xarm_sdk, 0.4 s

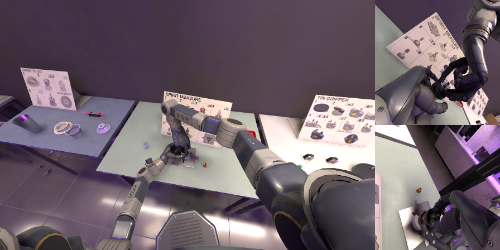R 465 -47 121, 0 1 -100, -94 -34 0, 19, tips 16 28 124, 24 61 125, 5 63 125, -11 43 56, -22 42 51. L 464 -42 97, 0 -100 1, -100 0 0, 41, tips 15 -8 124, 15 -85 125, 7 -43 74, -10 -40 66, -22 -40 59. Base. Head -9 50. Camera 110 -11 730, 64 -10 -76, -15 -99 0
right.set_servo_cartesian([464.7, -47.1, 120.7, -179.8, 0.5, -70.0])
right.set_gripper_position(167)
right.move_thumb(16.0, 27.8, 124.0)
right.move_index(23.9, 60.6, 124.9)
right.move_middle(5.4, 62.7, 125.5)
right.move_ring(-10.5, 43.1, 55.7)
right.move_little(-22.1, 42.1, 51.0)
left.set_servo_cartesian([463.7, -41.9, 97.3, 14.8, -89.7, 75.0])
left.set_gripper_position(366)
left.move_thumb(15.4, -8.0, 124.2)
left.move_index(15.3, -85.4, 125.4)
left.move_middle(6.6, -43.2, 74.4)
left.move_ring(-9.8, -40.2, 66.1)
left.move_little(-21.6, -39.6, 59.1)
base.move(0.0, 0.0, 0.0)
head.move(-8.7, 49.8)

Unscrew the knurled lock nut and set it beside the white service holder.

right.set_servo_cartesian([464.8, -46.7, 120.1, -180.1, 0.1, -62.5])
right.set_gripper_position(37)
right.move_thumb(13.3, 46.8, 118.0)
right.move_index(22.2, 52.0, 122.1)
right.move_middle(5.4, 52.0, 121.4)
right.move_ring(-10.7, 43.4, 55.5)
right.move_little(-21.5, 41.3, 51.3)
left.set_servo_cartesian([463.8, -41.9, 97.3, 16.1, -89.7, 73.7])
left.set_gripper_position(370)
left.move_thumb(15.2, -7.9, 124.3)
left.move_index(15.5, -85.2, 125.6)
left.move_middle(6.6, -43.2, 74.5)
left.move_ring(-9.8, -40.2, 66.2)
left.move_little(-21.3, -39.5, 58.4)
head.move(-8.7, 49.7)
